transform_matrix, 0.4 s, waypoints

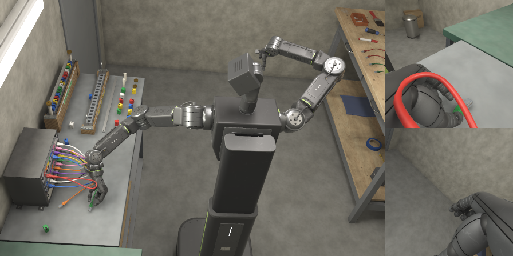R 545 -159 354, 0 0 -100, 100 0 0, 81, tips 13 -10 103, 18 89 104, 3 90 105, -11 90 102, -24 88 86. L -120 639 29, -50 43 -75, 46 87 20, 12, tips 12 -22 104, 13 -56 106, 5 -37 63, -8 -34 56, -18 -33 49. Base. Camera -1159 343 1588, 70 -7 -71, -2 -100 8
right matrix: 0.001 1.000 -0.002 0.545 1.000 -0.001 -0.001 -0.159 -0.001 -0.002 -1.000 0.354; gripper: 0.081; thumb: 0.013 -0.010 0.103; index: 0.018 0.089 0.104; middle: 0.003 0.090 0.105; ring: -0.011 0.090 0.102; little: -0.024 0.088 0.086
left matrix: -0.736 0.461 -0.497 -0.120 0.249 0.866 0.434 0.639 0.630 0.196 -0.752 0.029; gripper: 0.012; thumb: 0.012 -0.022 0.104; index: 0.013 -0.056 0.106; middle: 0.005 -0.037 0.063; ring: -0.008 -0.034 0.056; little: -0.018 -0.033 0.049
base: 0.000 0.000 0.000

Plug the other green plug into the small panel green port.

right matrix: 0.001 1.000 -0.002 0.545 1.000 -0.001 -0.002 -0.159 -0.002 -0.002 -1.000 0.354
left matrix: -0.736 0.460 -0.497 -0.128 0.249 0.866 0.434 0.647 0.630 0.196 -0.752 0.015; gripper: 0.011; middle: 0.005 -0.037 0.062
